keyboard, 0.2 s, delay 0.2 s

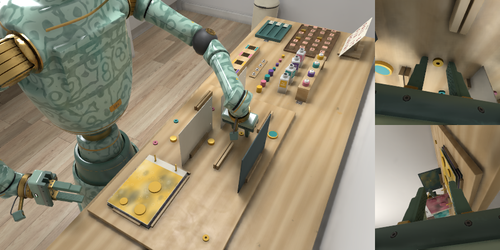R -332 728 497, 98 16 -11, -15 99 4, 40. L 167 781 785, 17 94 30, -86 -1 51, 33. Base. Camera 813, -2 69 73, 100 3 0

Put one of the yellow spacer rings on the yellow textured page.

L> f1 s1 x20
